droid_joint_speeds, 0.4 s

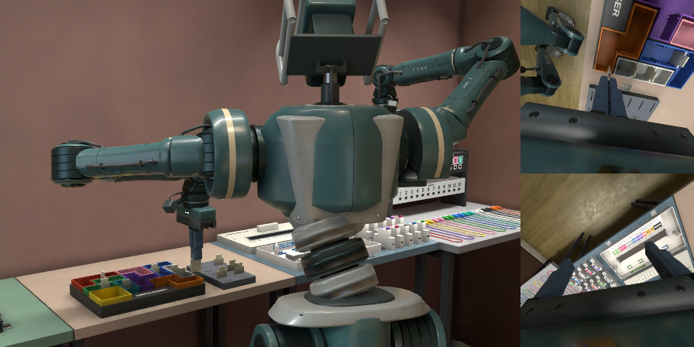R joints -19 132 30 112 -52 80 -143, 385 -287 317, 0 0 -100, 0 100 0, 110. L joints 77 69 -92 138 76 -84 3, 298 238 96, 0 0 -100, 92 39 0, 1. Torso joints 312. Base. Camera -1175 444 516, 96 -24 -15, -24 -97 0

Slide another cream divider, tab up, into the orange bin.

[0.00, 0.00, 0.00, 0.00, 0.00, 0.00, 0.00, 0.00, -0.05, 0.43, 0.00, 0.00, 0.00, 0.11, -0.42, 1.00, 0.000, 0.000, 0.000, 0.000]
